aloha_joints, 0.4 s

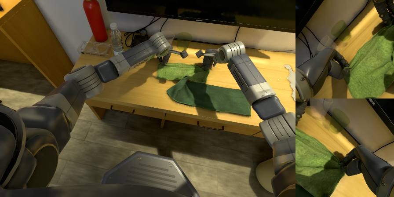R joints 25 56 -63 57 35 -54 18, 679 -175 517, 2 -1 -100, 99 14 2, 0, tips 15 35 124, 22 48 125, 4 48 125, -12 47 121, -28 49 109. L joints 8 60 -68 52 30 -55 36, 672 34 517, 4 3 -100, -98 17 -3, 1, tips 14 -29 124, 21 -44 123, 5 -47 124, -13 -47 122, -27 -49 110. Torso joints 260. Camera 96 13 1104, 49 10 -86, 20 -98 0
[0.138, 1.050, -1.184, 0.905, 0.523, -0.960, 0.636, 0.01, 0.014, -0.029, 0.124, 0.021, -0.044, 0.123, 0.005, -0.047, 0.124, -0.013, -0.047, 0.122, -0.027, -0.049, 0.110, 0.444, 0.978, -1.095, 0.990, 0.619, -0.944, 0.320, 0.00, 0.015, 0.035, 0.124, 0.022, 0.048, 0.125, 0.004, 0.048, 0.125, -0.012, 0.047, 0.121, -0.028, 0.049, 0.109, 0.260]

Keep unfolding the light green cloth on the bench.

[0.138, 1.042, -1.188, 0.896, 0.515, -0.945, 0.639, 0.00, 0.019, -0.061, 0.111, 0.019, -0.031, 0.116, 0.005, -0.038, 0.121, -0.013, -0.047, 0.122, -0.027, -0.049, 0.109, 0.442, 0.973, -1.096, 0.980, 0.619, -0.934, 0.316, 0.00, 0.019, 0.068, 0.109, 0.019, 0.031, 0.117, 0.005, 0.038, 0.121, -0.012, 0.047, 0.121, -0.028, 0.049, 0.109, 0.259]
